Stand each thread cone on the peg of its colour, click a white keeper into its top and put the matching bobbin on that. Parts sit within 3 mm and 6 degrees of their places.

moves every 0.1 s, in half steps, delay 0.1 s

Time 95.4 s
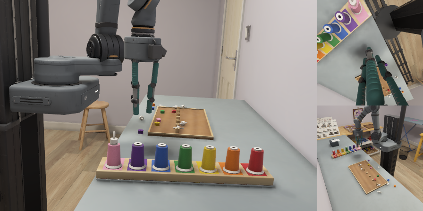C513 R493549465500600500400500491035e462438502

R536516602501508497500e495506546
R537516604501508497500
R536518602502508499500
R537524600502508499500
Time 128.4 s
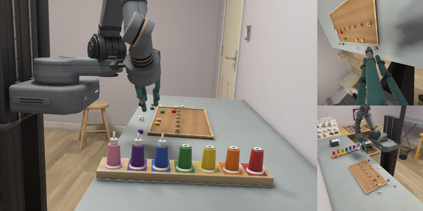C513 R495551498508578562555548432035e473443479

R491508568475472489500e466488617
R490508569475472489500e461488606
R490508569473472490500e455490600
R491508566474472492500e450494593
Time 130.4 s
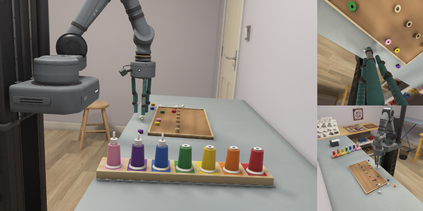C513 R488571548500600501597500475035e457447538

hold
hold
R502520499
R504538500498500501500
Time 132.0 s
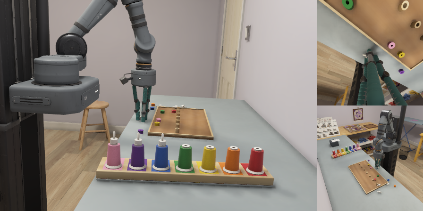C513 R489579548500600500597500475021e464452540

hold
hold
hold
R500480500
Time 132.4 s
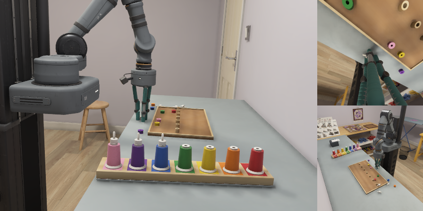C513 R489579548500600500597500475021e464452540

R501454497
R505428482491502500500
R509414463480504500500
R516418440470506501500
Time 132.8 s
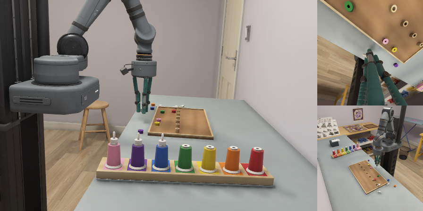C513 R490565544500600494597498474021e454445537

R521432420462508500500
R526446407460508499500
R527456400460506499500
R527466395460506499500
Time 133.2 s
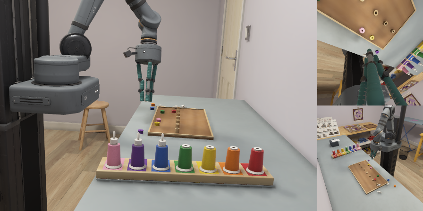C513 R494553526500595468595491471021e453443535

R528474393459506497500e528514503
R530480392458506495500e533520505
R528482393458506495500
R531486394458506495500
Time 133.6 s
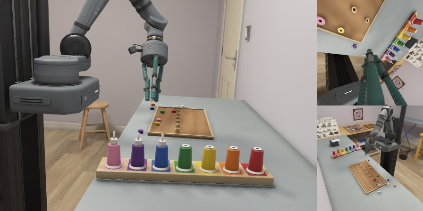C513 R500548503499582443594480471021e459446535

R531490394458506495500
R530492392458504495500
R528492393460502494500
R528494393460502494500
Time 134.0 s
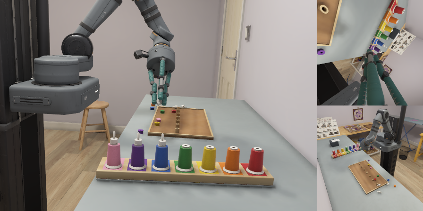C513 R507546477499559419592468476021e472452533

R529494394460504494500
R529494394460502494500e567558469
R529494394460502494500e566566461
R527494395461500491500
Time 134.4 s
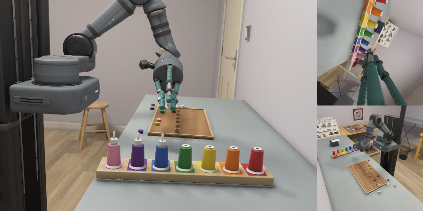C513 R512544458498537407590460482021e487463526

R530494396461500491500
R530496396460500494500
R529500394462500493500
R526510402469498494500
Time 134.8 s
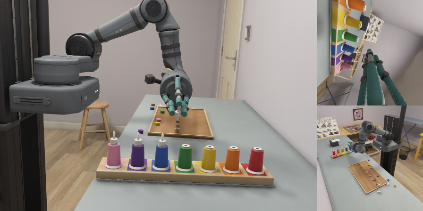C513 R518543433498507400587451495021e502479512

R523520415479498497500
R513526448488498499500
R505528478
R503518497
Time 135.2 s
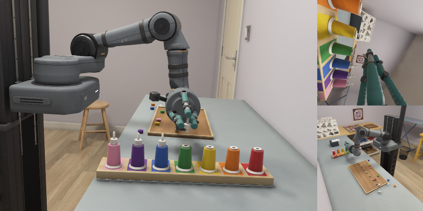C513 R521548423499499400587450500021e508491502

hold
R500502500
hold
hold
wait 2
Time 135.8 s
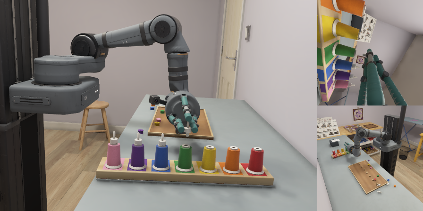C513 R521549423499500400587450500021e508491502

R497514497
R495526498
R497528497e501526497
R499522498
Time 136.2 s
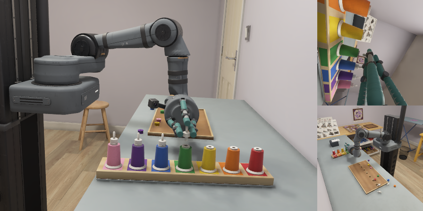C513 R520553423499500400587450500021e509495501

R500516500
R501514502
hold
hold
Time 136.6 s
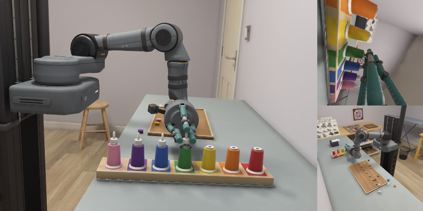C513 R520556423500500400587450500021e509498501

R499500498
hold
R500502500
R500508500
R500516500
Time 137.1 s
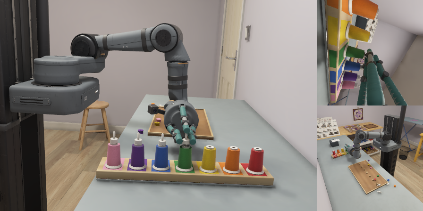C513 R520556423499500400587450500021e509499501

R500516500
R500518500
R500522500
R500526500
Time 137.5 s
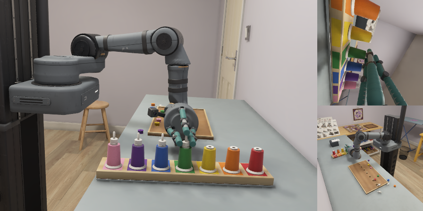C513 R520557423499498400586449501021e510501500

R500528500
hold
R500520500
R500508500
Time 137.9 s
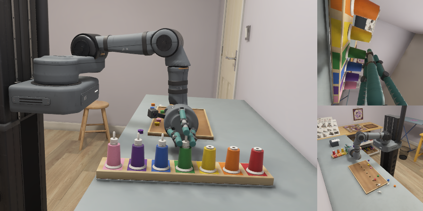C513 R520557423499497400586449501021e510502500

R500498500
R500490500
hold
R498494501
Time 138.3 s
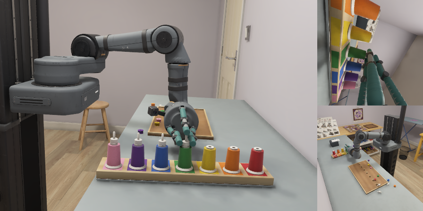C513 R520556423500500400587450500021e509498501

hold
hold
hold
R500506500
R500512500500500500513
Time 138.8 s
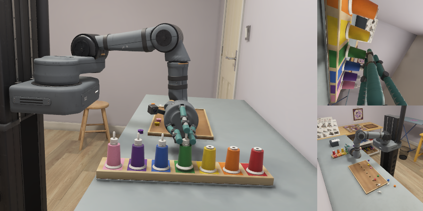C513 R520556423500500400587450500021e509498501

hold
R501504502
hold
R500496500
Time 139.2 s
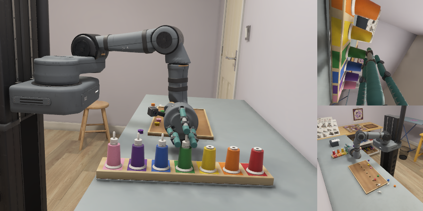C513 R520557423500500400587450500034e510500501

R500476500
R500456509502500499522
R500454544504500500500
R503464582510500502500
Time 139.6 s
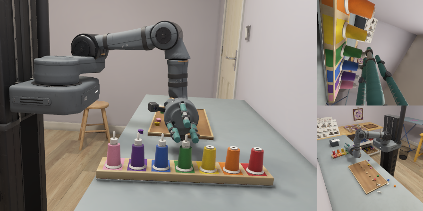C513 R520551424500501400587450499036e508491504

R507484607518498505500e467446592
R506498614525498506500
R504506615529498506500
R506508614531496506500
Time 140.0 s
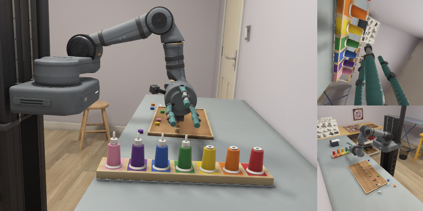C513 R521548447501515401588454494056e500479524

R506508614531494506500
R504508615530492508500
R507508616530490508500
R508508613530488508500
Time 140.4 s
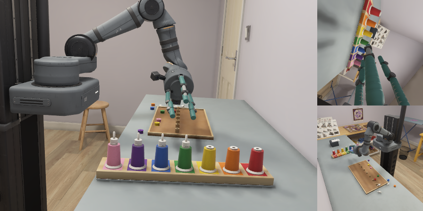C513 R523550475506539408591461489056e490469537

R506508614531486510500
R507508616529486511500
R507508616529484511500
R507508616530482513500
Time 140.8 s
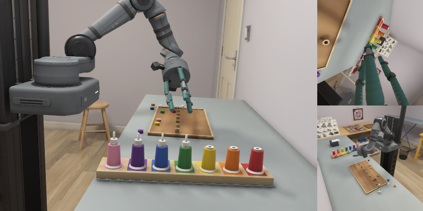C513 R524551496511556418595469491056e481462545

R507508616530482513500e463484526
R508508618528482514500
R507508616528480514500
R509508615529478515500
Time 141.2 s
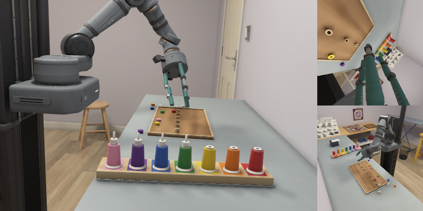C513 R525553524516575436598480500056e474459551

R507506616529478515500
R505506617529478515500
R505506617529478515500
R507506616529478515500
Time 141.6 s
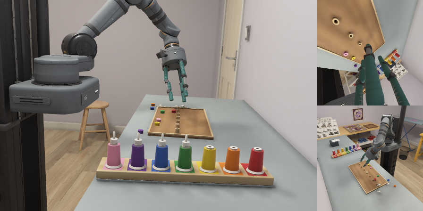C513 R526554546515587452599489512056e473458554

R507506616530478517500
R507508616530478517500e518520516
R507510616530480517500
R503512617532480516500
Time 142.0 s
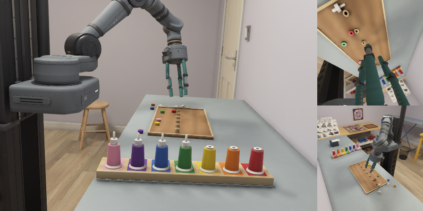C513 R527555571510596473597497526056e477462558

R506520614531480514500
R506530609530482513500
R504544595524486509500
R505554574516490506500
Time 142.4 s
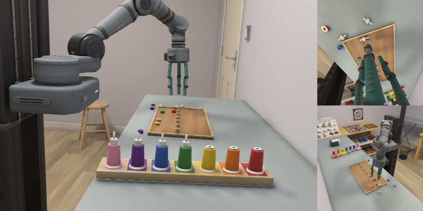C513 R527562597502600496592500539056e484470563

R505548544511496504500
R505536515
R503520501
hold
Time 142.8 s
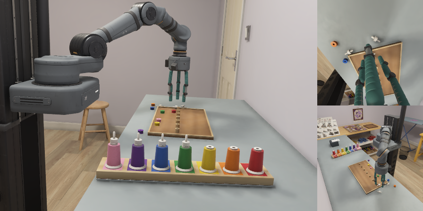C513 R528569603500600500591500541056e487476566

hold
hold
hold
R500518500
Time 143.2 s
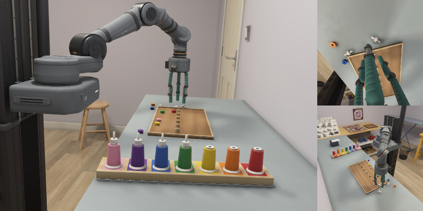C513 R528570603500600500591500541056e486475566

R498536501499498498500
R498540501
R500528500500500500500e499520507
R501514497
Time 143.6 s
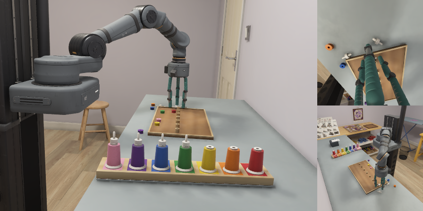C513 R528577603500600500591500541056e487479567

hold
hold
R500500500500500500487
hold
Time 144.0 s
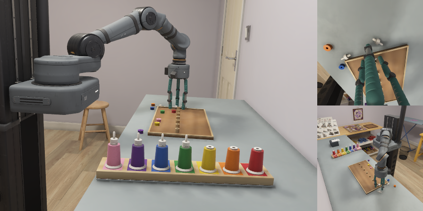C513 R528577603500600500591500541051e487480568

hold
hold
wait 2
R500498500500500500496
R500482500
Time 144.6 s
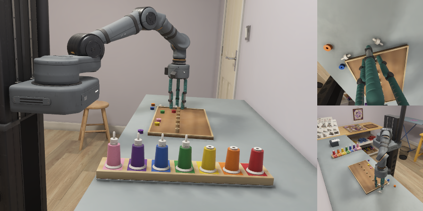C513 R528577603500600500591500541046e487479567

R497464503
R490466522
R481480544
R476494557
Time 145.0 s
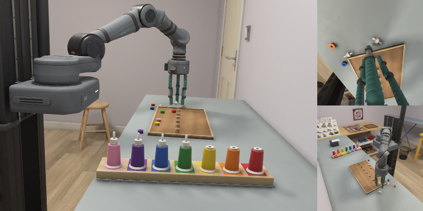C513 R526571606500600500591500541046e485478569

R477504555
R482522543
R490538527
R495538513
